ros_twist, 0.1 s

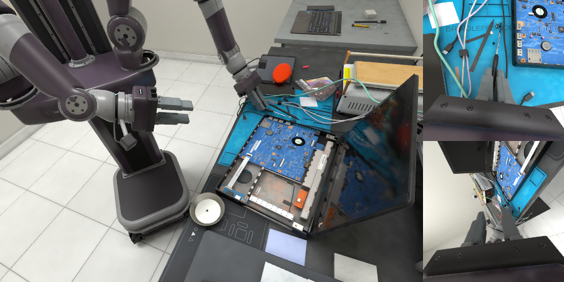R 392 245 957, 11 92 -38, -13 -36 -92, 32. L 267 548 771, 55 30 -78, 48 -88 0, 10. Camera 811 177 1291, -66 19 -73, 38 92 -10

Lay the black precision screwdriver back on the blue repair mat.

right_twist: {linear: {x: 0.000, y: 0.000, z: 0.000}, angular: {x: 0.00, y: 0.00, z: 0.00}}
right_gripper: {position: 0.032}
left_twist: {linear: {x: 0.005, y: 0.005, z: 0.008}, angular: {x: -0.05, y: 0.01, z: 0.00}}
left_gripper: {position: 0.024}
